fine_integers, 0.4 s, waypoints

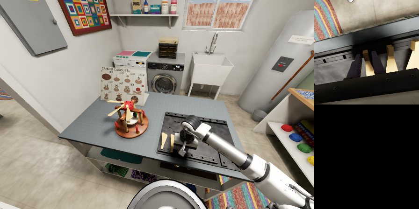R 545 -61 862, -3 1 -100, 0 100 1, 26. Base. Camera 252 18 1441, 73 16 -66, 21 -98 0
54455,-6085,86246,-55,-31088,-119,2553,0,0,0

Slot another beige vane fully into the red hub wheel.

54449,-6083,86349,71,-31086,-105,0,9,-32,-2
